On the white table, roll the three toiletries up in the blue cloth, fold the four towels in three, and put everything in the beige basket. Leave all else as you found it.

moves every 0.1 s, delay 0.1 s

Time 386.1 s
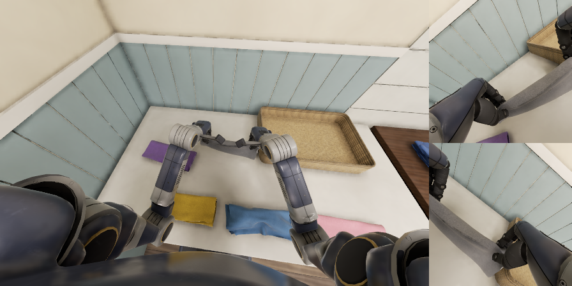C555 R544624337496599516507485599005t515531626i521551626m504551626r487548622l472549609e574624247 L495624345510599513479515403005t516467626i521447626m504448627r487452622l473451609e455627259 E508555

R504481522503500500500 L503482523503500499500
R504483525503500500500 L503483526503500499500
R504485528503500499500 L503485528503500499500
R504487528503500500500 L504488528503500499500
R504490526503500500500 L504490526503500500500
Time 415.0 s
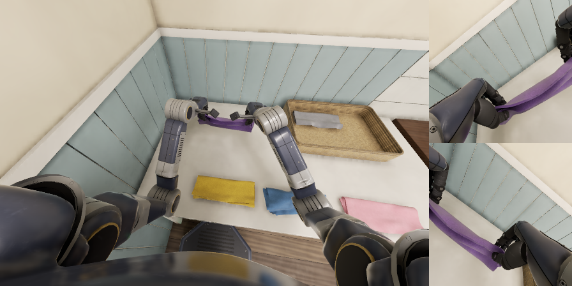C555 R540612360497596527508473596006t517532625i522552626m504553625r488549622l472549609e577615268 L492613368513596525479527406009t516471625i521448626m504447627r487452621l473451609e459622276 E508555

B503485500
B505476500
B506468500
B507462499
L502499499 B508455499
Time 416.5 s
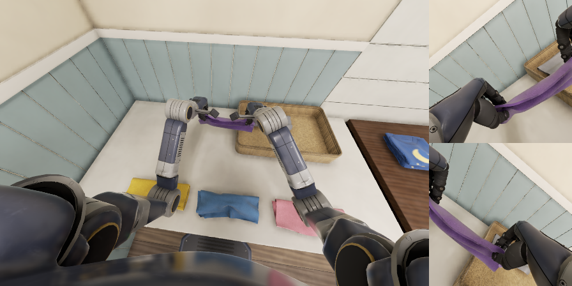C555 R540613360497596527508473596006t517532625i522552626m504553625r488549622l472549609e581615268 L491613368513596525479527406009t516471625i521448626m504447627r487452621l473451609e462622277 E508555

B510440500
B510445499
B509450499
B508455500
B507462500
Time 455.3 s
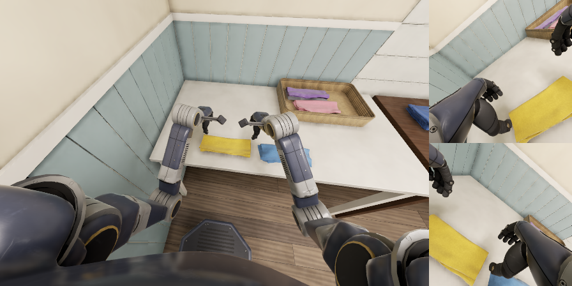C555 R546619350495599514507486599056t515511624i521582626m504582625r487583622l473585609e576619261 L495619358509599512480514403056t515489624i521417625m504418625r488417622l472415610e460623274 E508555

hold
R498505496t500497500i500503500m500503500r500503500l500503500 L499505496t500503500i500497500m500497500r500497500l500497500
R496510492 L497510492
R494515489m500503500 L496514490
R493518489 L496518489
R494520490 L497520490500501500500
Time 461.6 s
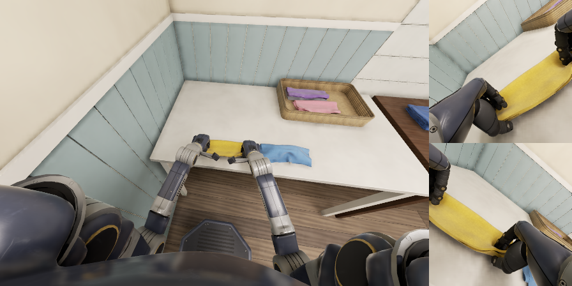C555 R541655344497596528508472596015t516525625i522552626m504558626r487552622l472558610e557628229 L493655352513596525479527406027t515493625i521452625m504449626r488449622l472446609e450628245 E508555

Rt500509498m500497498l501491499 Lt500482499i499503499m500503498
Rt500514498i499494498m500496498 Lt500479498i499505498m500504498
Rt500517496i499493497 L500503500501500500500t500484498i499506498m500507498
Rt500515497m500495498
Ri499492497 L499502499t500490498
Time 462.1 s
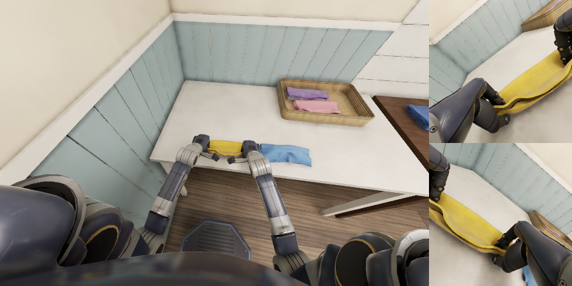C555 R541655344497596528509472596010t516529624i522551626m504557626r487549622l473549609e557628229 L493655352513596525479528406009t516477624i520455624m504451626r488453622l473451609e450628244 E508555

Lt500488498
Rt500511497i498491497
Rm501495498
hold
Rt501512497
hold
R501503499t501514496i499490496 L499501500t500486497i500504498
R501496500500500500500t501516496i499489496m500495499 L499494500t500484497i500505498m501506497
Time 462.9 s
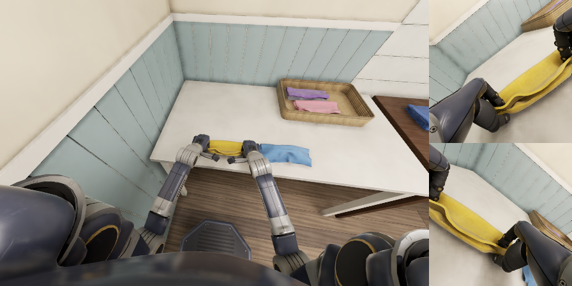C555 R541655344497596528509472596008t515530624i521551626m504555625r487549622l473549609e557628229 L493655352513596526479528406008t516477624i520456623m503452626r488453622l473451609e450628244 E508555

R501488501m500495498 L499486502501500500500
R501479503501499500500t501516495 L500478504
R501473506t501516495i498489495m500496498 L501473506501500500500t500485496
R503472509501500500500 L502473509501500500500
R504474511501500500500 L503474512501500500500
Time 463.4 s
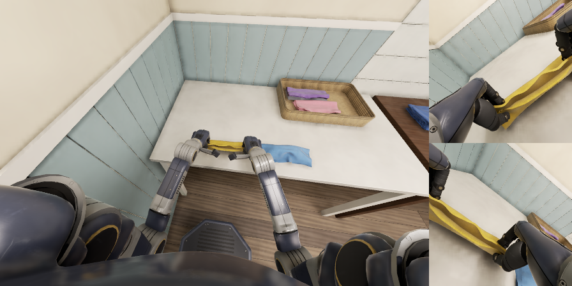C555 R541647345497596529508471595005t515531624i521551626m504553625r487548621l473549609e560628232 L493646353513596527478529407005t517474624i521454624m504453626r488453622l473451609e451628247 E508555

R505475513501500499500 L504475514501500500500
R505474514i500487495 L504475515501500500500
R506474514501500500500 L504475514
R506474514 L504475513
R505475513 L504475513
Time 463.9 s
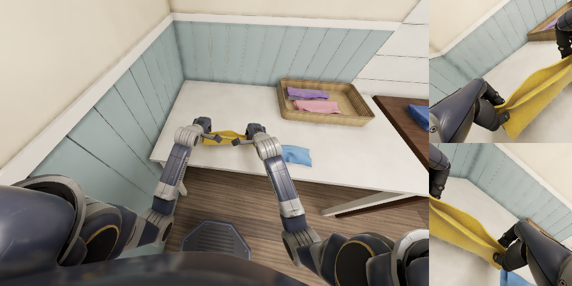C555 R544631354497595530508470595005t515532624i522551626m504553625r487548621l473549609e569625248 L496631362513595528479530407005t517473624i521454624m504453626r488453622l473451609e455626262 E508555

R505475513 L505475513
R506475513 L505475514
R506476513 L506476514
R506478513e512487523 L505478512
R505480511e511488520 L505481510
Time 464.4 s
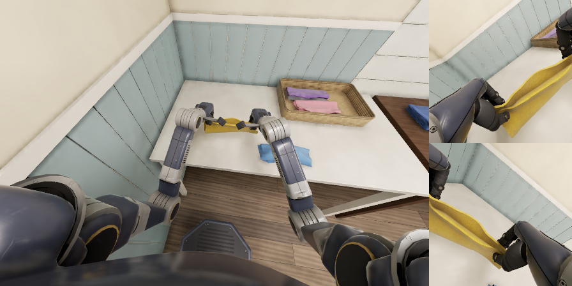C555 R547618362497595530508470595005t515532624i522551626m504553625r487548621l473549609e575619262 L499618370513595528479530407005t517473624i521454624m504453626r488453622l473451609e460622275 E508555

R504485508 L504484508
R503490505 L502489505
R501494502 L501494502
hold
hold
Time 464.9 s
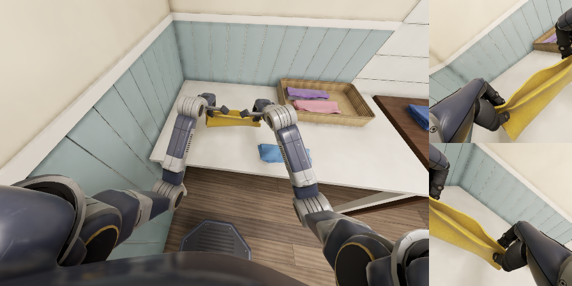C555 R549612365497595530508470595005t515532624i522551626m504553625r487548621l473549609e577616266 L500612374513595528479530407005t517473624i521454624m504453626r488453622l473451609e462620280 E508555

hold
hold
hold
hold
hold
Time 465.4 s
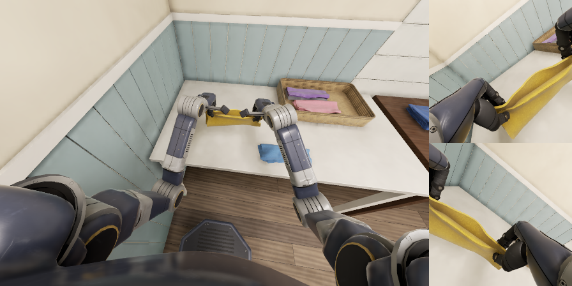C555 R549612365497595531508470595005t515532624i522551626m504553625r487548621l473549609e577616266 L501612374513595528479530407005t517473624i521454624m504453626r488453622l473451609e462620280 E508555

hold
hold
B502496500
B506490500
R502500499 L501500499 B509484500
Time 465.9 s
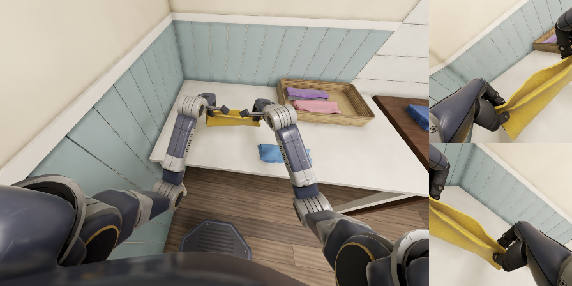C555 R549612365497595531508470595005t515532624i522551626m504553625r487548621l473549609e578616267 L501611374514595528479530407005t517473624i521454624m504453626r488453622l473451609e463620280 E508555

B512478500
B516472500
B519467499
B521462499
B524458500
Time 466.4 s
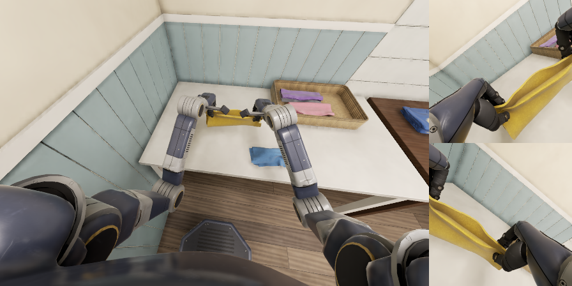C555 R549612365497595531508470595005t515532624i522551626m504553625r487548621l473549609e578616267 L501612374514595528479530407005t517473624i521454624m504453626r488453622l473451609e462620280 E508555

B527454500
B528450499
B530447499
B532444499
B533442499
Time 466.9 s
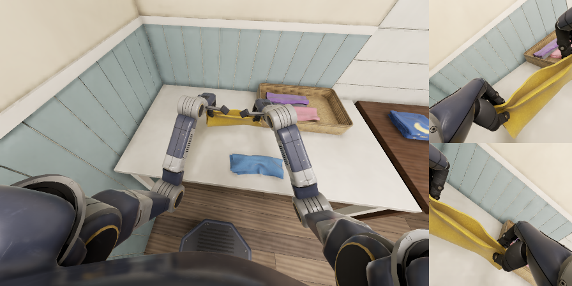C555 R549612365497595531508470595005t515532624i522551626m504553625r487548621l473549609e578616266 L501612374513595528479530407005t517473624i521454624m504453626r488453622l473451609e462620280 E508555

B534440500
B535439500
B535439499
B534439499
B534440499
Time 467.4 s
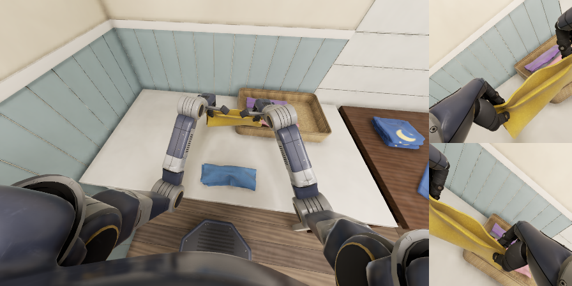C555 R549612365497595531508470595005t515532624i522551626m504553625r487548621l473549609e577616266 L500612374513595528479530407005t517473624i521454624m504453626r488453622l473451609e462620280 E508555

B533441499
B532443499
B531446500
B529450500
B527453500
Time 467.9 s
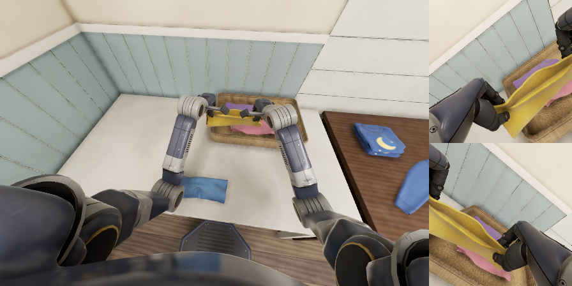C555 R549612365497595531508470595005t515532624i522551626m504553625r487548621l473549609e577616266 L500612373513595528479530407005t517473624i521454624m504453626r488453622l473451609e461620280 E508555

B524457499
B522461499
B519466500
B516472500
B513477500
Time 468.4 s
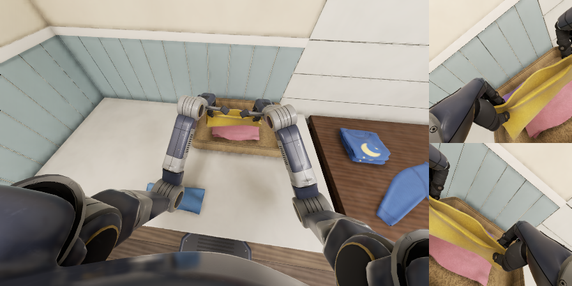C555 R549612365497595531508470595005t515532624i522551626m504553625r487548621l473549609e576616266 L500612373513595528479530407005t517473624i521454624m504453626r488453622l473451609e461620280 E508555

B510483500
B507489500
B503495499
hold
hold
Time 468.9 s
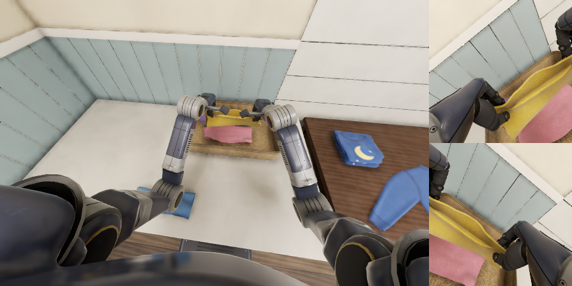C555 R549612365497595530508470595005t515532624i522551626m504553625r487548621l473549609e576616266 L500612373513595528479530407005t517473624i521454624m504453626r488453622l473451609e461620279 E508555

hold
hold
hold
hold
hold
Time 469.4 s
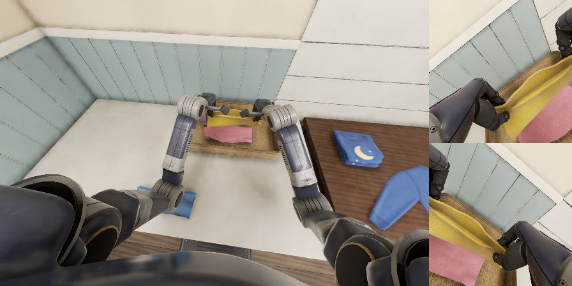C555 R549612365497595531508470595005t515532624i522551626m504553625r487548621l473549609e577616266 L500612374513595528479530407005t517473624i521454624m504453626r488453622l473451609e462620280 E508555

R498500506501500500500 L498500506501500500500
R496502515502500500500 L496502514502500500500
R496504522503499500500 L495505520502499499500
R497506525503499499500 L496508524503499499500
R498508524503500499500 L498509524504499499500
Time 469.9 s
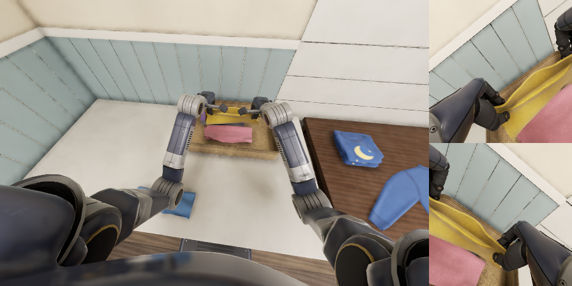C555 R548613372497594533507467594005t515532624i522551626m504553625r487548621l473549609e577614269 L499613380514594530479532408005t517473624i521454624m504453626r488453622l473451609e462619282 E508555

R500510523504500500500 L500510522504500499500
R502513522504500500500 L502513521504500499500
R503516521504500500500 L503516521504500499500
R503517517505500500500 L502518517504500499500
R502517512504500500500 L502517512504500499500
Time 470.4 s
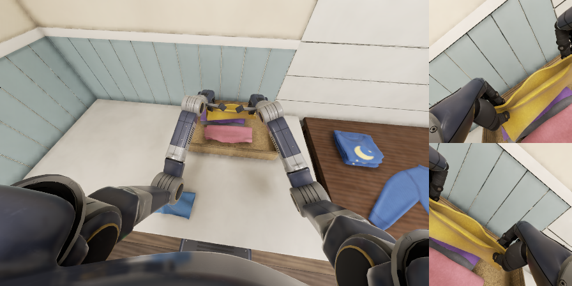C555 R548620385498592538507462592005t516532624i522551626m504553625r487548621l473549609e576612273 L500620393515592536480538410005t517473624i522454624m504453626r488453622l473451609e462617285 E508555

R501515506503500500500 L501514506
R500511502 L500511502502500500500
L500506500
R500501499
L500499499
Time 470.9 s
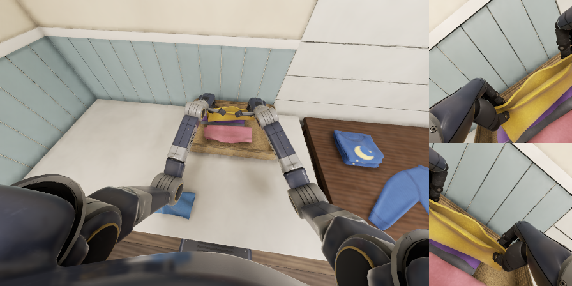C555 R549627389498591542507458591005t516532624i522551626m504553625r487548621l473549609e574613272 L501628397516590540481542411005t517473624i522454624m504453626r488453622l473451609e462617284 E508555

hold
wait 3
R500498499 L499498499
hold
R500498499501500500500
hold
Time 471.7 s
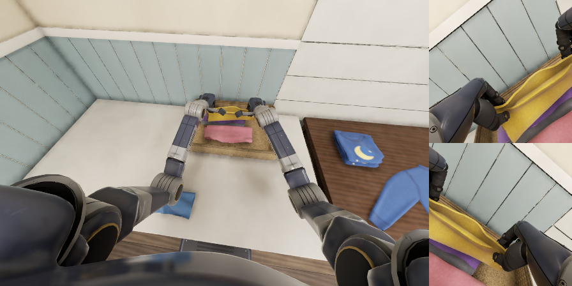C555 R549627389498591542507458591005t516532624i522551626m504553625r487548621l473549609e574613272 L501627397516590540481542411005t517473624i522454624m504453626r488453622l473451609e461617284 E508555

hold
R500500500 L501499504
R500501500 L502500510501499500500
R500503501501500499500 L502501512
R500505500 L502503511501500499500
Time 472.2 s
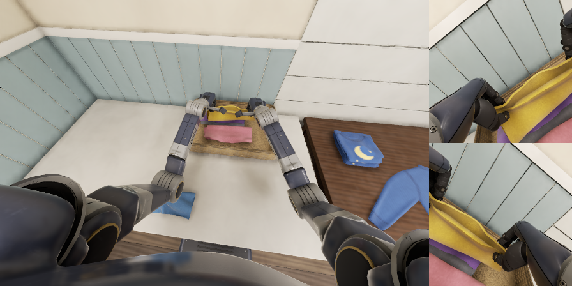C555 R549628390498590543507457590005t516532624i522551626m504553625r487548621l473549609e574613272 L501628401515590540481543412005t517473624i522454624m504453626r488453622l473451609e462616287 E508555

R500507498501499500500 L501505507
R500509497 L499507502501500500500
R500510496501500500500 L499510498
R499511495 L499512495
R499511494499500500500 L499511492499500500500
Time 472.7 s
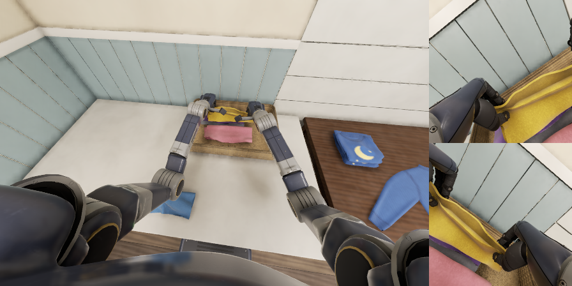C555 R549633389498590544506456590005t516532624i522551626m504553625r487548621l473549609e574615270 L502632403516590541481544412005t517473624i522454624m504453626r488453622l473451609e462615287 E508555

R499508493 L498508490
R499506492498500500500 L498507488499500500500
R499505491498500500500e503501497 L498506486498500501500
R499505491498500500500 L498506485497500501500
R499506491497500500500 L498505486
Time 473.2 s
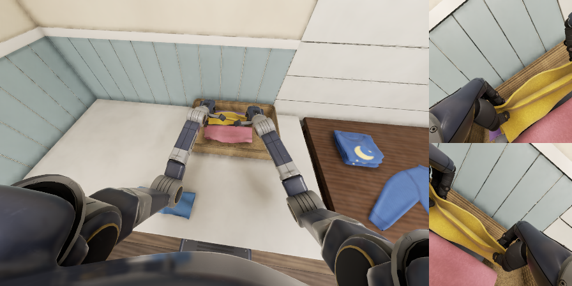C555 R549637385498591541506459591005t516532624i522551626m504553625r487548621l473549609e573616267 L501637397515591538481541411005t517473624i522454624m504453626r488453622l473451609e461618283 E508555

R498506491497500500500 L498506487497500501500
R498506491497500500500 L498506488496500501500
R498505490496500500500 L498505487497500501500
R499504490496500500500 L498505487497500501500
R499505489497500500500 L498505487496500500500
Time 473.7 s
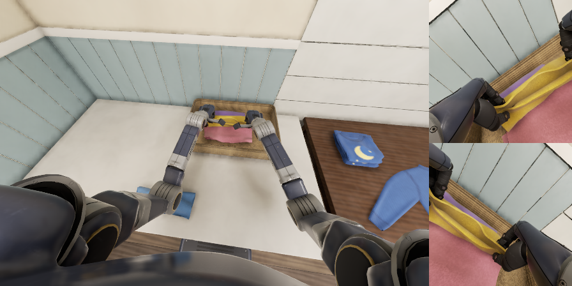C555 R548641380498594535506465593005t516532624i522551626m504553625r487548621l473549609e573618265 L500640390514593533481536409005t517473624i522454624m504453626r488453622l473451609e460621278 E508555

R498505489496500500500 L498504487496500500500
R498504490496500500500 L498503487496500501500
R499503491497500500500 L498503489497500501500
R499503493498500500500 L499503491498500501500
R499502495498500500500 L499501493498500500500
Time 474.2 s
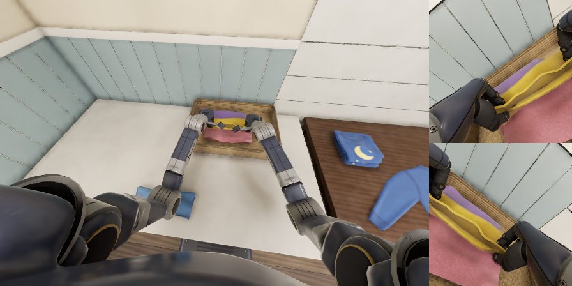C555 R547644375497596529507471595005t516532624i522551626m504553625r487548621l473549609e573619263 L499643383513595527481529406005t517473624i522454624m504454625r488453622l473451609e459622275 E508555

hold
R500499498 L499500499
hold
hold
hold
R499501498499500501500 L499501496499501501500
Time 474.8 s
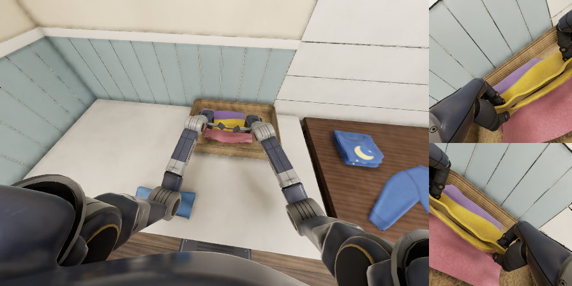C555 R547644374497596528507472596005t516532624i522551626m504553625r487548621l473549609e573619262 L499644382513596526481528406005t517473624i521454624m504454625r488453622l473451609e459623274 E508555

R499502497 L498502493
R499501496 L498503493
R499501496499500500500 L499503493499500500500
R500501497
hold
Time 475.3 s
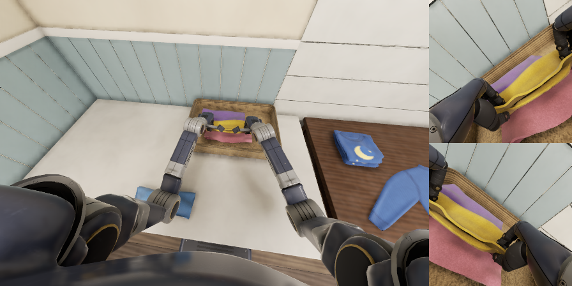C555 R547645373496596526507474596005t515532624i522551626m504553625r487548621l473549609e572620262 L498645379512596524480526406005t517473624i521454624m504454625r488453622l473451609e459623272 E508555

hold
hold
R500499498499500500500t501515496i498489496 L499499497499500501500m501503498l500499500
R499499496t500507498i499498499m500504500r499508502l497508502 L499499496498500501500t499493498i500496501m500494500r499491501l497492502
R499499496499500500500t500492500i500519502m500516501r499520502l497522503 L499499496t498506500i501478503m499475503r499476502l497479502
R500499496498500500500t500481500i500530500m500526500r499528501l499530501 L499499496498500500500t498514500i501469502m500465502r499469500l500468500
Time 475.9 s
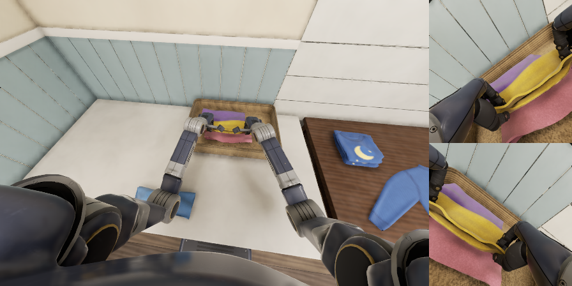C555 R546646372496597525507476597010t515531624i521555627m504558625r486556623l470558611e572620261 L498645378512597522479524405012t516473624i522448626m504445626r487443623l470442611e459623272 E508555

R500498496498500500500t500478500i499529498m500520500r500525499 L499499496t499517501i500471500m500476499r501479499
R499498496498500500500t500486500i499516498m500514500r502514498 L499498496499500500500t500511500i499485498m501489497l502486498
R499499496498500500500t500495500i500505499r501508499l502507498 L499499495498500501500t500504500i499492499m500496498r501493499l501494499
R499499496 L500499496498500501500
R499499496498500500500r500502500 L500499496498500500500m500498500
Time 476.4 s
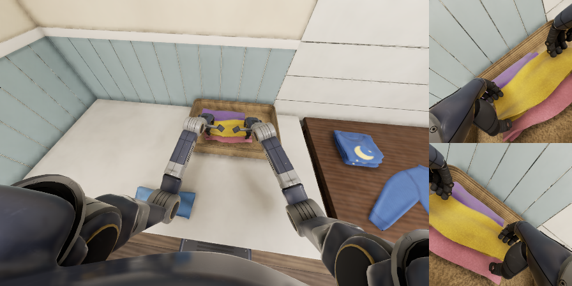C555 R546645370496598521507479598056t515511624i521582625m504581626r487582622l472583610e573620262 L497645377511598519479521404055t515489624i521419626m504419625r488419622l472416610e459623272 E508555

R499499496 L499499496498500500500
R499499496498500500500 L499499496
R499500495 L500499496498500500500
R499498496499500500500 L500500496
R500499496498500500500 L499499496498500501500
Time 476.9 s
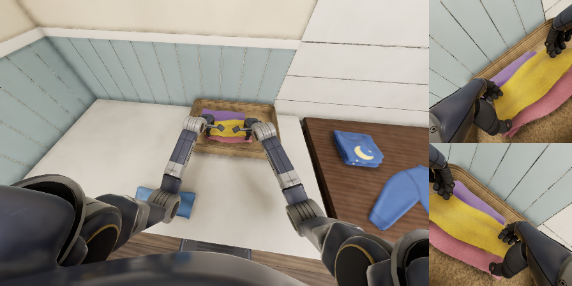C555 R546645368496598518507482598056t515511624i521582625m504582626r487583622l472584609e573620262 L497645375510598515479517404056t515489624i521418626m504418625r488417622l472415610e459623272 E508555

R500499496498500501500 L499499496
R499499496498500500500 L500499496498501500500
R499499496498500500500 L499499496
R499499496 L499498496499500501500
R499499496498500500500 L499499496498500501500
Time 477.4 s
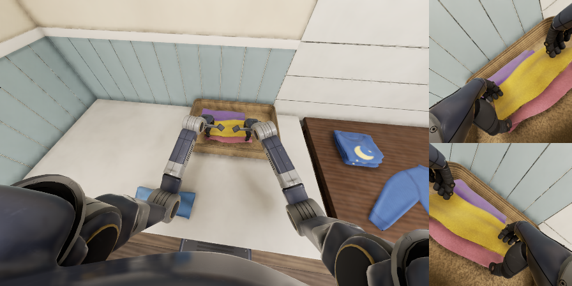C555 R546645367496599515507486599056t515511624i521582625m504582626r487583622l472584609e573619262 L497645373510599512479514403056t515489624i521418626m504418625r488417622l472415610e459623272 E508555

R499499496 L500499496498500500500
R500499497
hold
hold
hold
R499489498 L499490498
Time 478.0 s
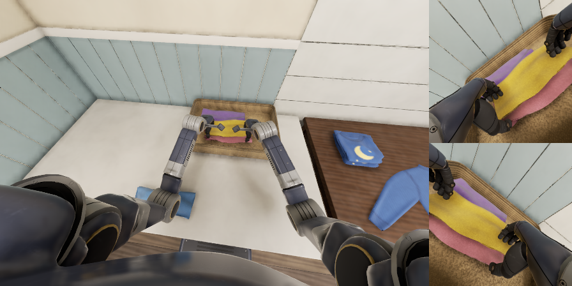C555 R546645365496599513507487599056t515511624i521582625m504582626r487583622l472584609e573619262 L497645372509599510479512403056t515489624i521418626m504418625r488417622l472415610e459623273 E508555

R499479496499500500500 L499480496
R501471491 L498472493500499500500
R503467485499500500500e507496504 L497468489499499500500
R505467480498500500500 L495467484498500500500
R506470477498500500500 L494469481498500501500
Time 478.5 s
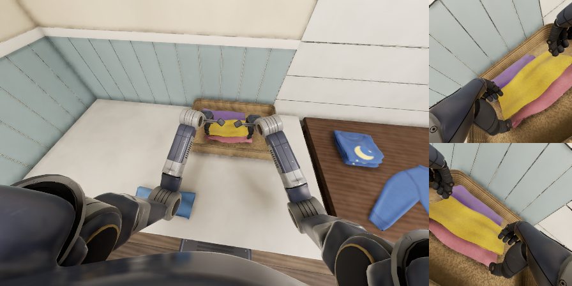C555 R546633362496599512507489599056t515511624i521582625m504582626r487583622l472584609e574618263 L496634369509599510480512403056t515489624i521418626m504418625r488417622l472415610e460622274 E508555

R506474476498500500500 L492473481498500501500
R506478478497500500500 L493478481497500500500
R505484482497500500500 L493484484
R503489487 L495489488
R501494492 L497494493499501501500
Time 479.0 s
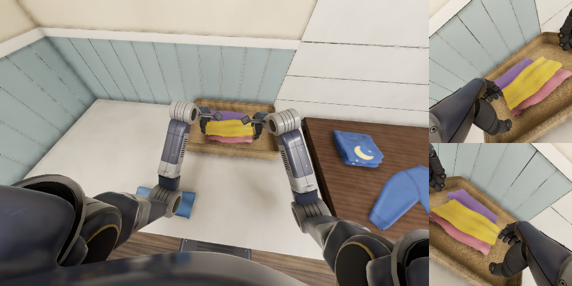C555 R549620350495600508507492599056t515511624i521582625m504582626r487583622l472584609e576618263 L492620359509599506480508402056t515489624i521418626m504418625r488417622l472415610e460622276 E508555

hold
hold
L500500499
hold
hold
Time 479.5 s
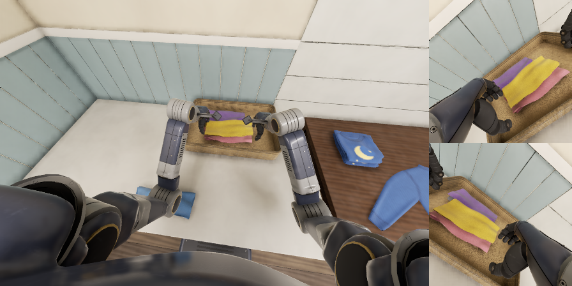C555 R549619348495600507507493599056t515511624i521582625m504582626r487583622l472584609e576618263 L491619358508600505479507403056t515489624i521418626m504418625r488417622l472415610e460622276 E508555

hold
L500500498
hold
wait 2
B498502500
B493506500
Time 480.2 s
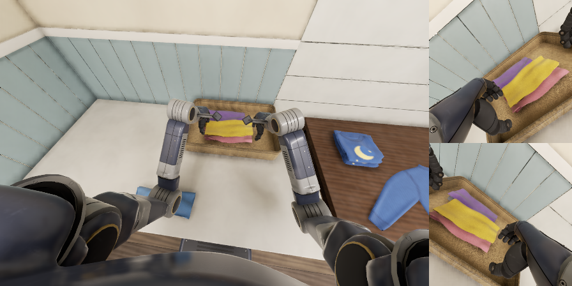C555 R549619348495600507507493599056t515511624i521582625m504582626r487583622l472584609e576618263 L491619357508600505479507403056t515489624i521418626m504418625r488417622l472415610e459622276 E508555

B486512500
R498498497500500500500 B479518500
B472524500
B466529500
B461534500
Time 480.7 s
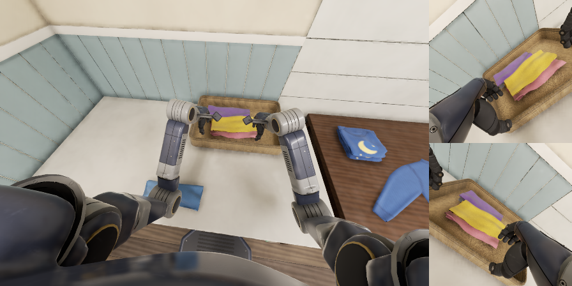C555 R549619348495600507507493600056t515511624i521582625m504582626r487583622l472584609e578618264 L491619357508600505479507403056t515489624i521418626m504418625r488417622l472415610e461622277 E508555

B457537500
B453540500
B451542500
B450543500
B450543500
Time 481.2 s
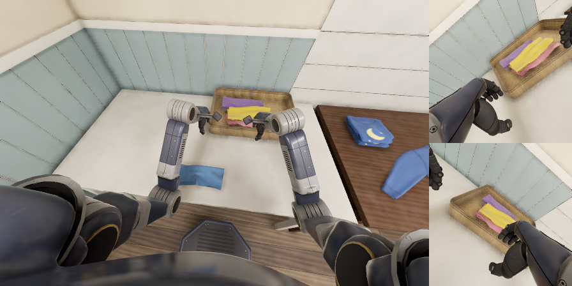C555 R549619348495600507507493599056t515511624i521582625m504582626r487583622l472584609e576618263 L491619357508600505479507403056t515489624i521418626m504418625r488417622l472415610e460622276 E508555

L499500500 B450543500
B452541500
B455538500
B459535500
B464531500
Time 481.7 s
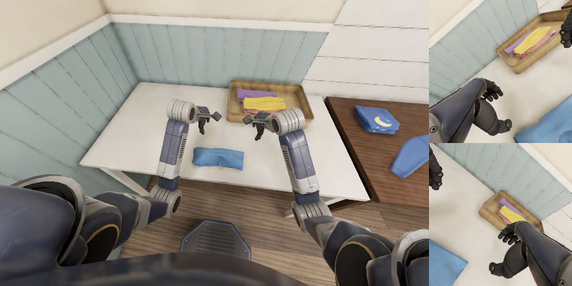C555 R550619349495600507507493599056t515511624i521582625m504582626r487583622l472584609e579618265 L491619358508600505479507403056t515489624i521418626m504418625r488417622l472415610e463622279 E508555

R501500500 B470526500
B476521500
B483515500
B490509500
hold
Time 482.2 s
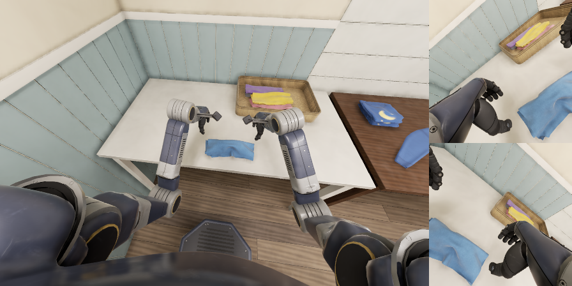C555 R550619349495600507507493599056t515511624i521582625m504582626r487583622l472584609e578618264 L492619358508600505479507403056t515489624i521418626m504418625r488417622l472415610e461622277 E508555

hold
R502504499t500499500i500501500m500502500r500502500l500502500 L503503499t500501500i500498500m500498500r500499500l500499500
R501507498499500500500t500491500i500510500m500510500r500510500l501505500 L504507497499499500500t500510500i500490500m500490500r500491500l500491498
R499510497499501500500t500482500i500518500m500518500r500518500l500515496 L504510495499499500500t500518500i500482500m500482500r500485500l500485495
R499513497499501500500t500481499i500520499m500521500r500520500l499517493 L505512496499499500500t500521499i500480499m500480500r500479500l500486494
